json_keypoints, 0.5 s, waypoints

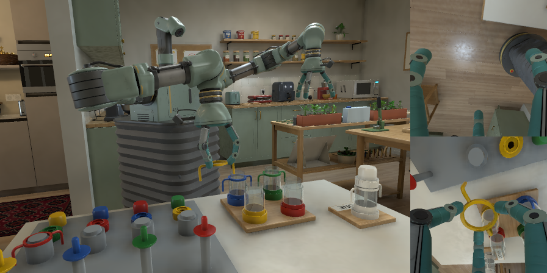R 466 -284 191, 11 -6 -99, -9 99 -7, 53, tips 0 -34 146, 30 18 146, -30 17 146. L 526 339 336, 0 0 -100, 0 -100 0, 142, tips 0 82 147, 71 -41 147, -71 -41 147. Base. Camera 858 -842 373, -60 78 -17, 80 60 -4
{"right": {"points": [452.9, -276.2, 310.2, 469.2, -320.0, 193.9, 462.7, -247.9, 188.5], "thumb": [0.0, -33.9, 146.1], "index": [30.0, 17.5, 146.0], "middle": [-29.6, 17.2, 146.1]}, "left": {"points": [526.5, 338.9, 456.2, 526.3, 257.8, 336.2, 526.3, 419.9, 336.2], "thumb": [0.0, 82.0, 146.6], "index": [71.1, -41.0, 146.5], "middle": [-71.1, -41.0, 146.5]}, "base": [0.0, 0.0, 0.000]}

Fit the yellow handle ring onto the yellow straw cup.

{"right": {"points": [511.4, -190.4, 269.5, 526.2, -231.5, 154.0, 528.8, -173.9, 148.4], "thumb": [0.0, -24.8, 143.9], "index": [17.6, 10.0, 142.2], "middle": [-15.9, 9.8, 142.0]}, "base": [0.0, 0.0, 0.001]}
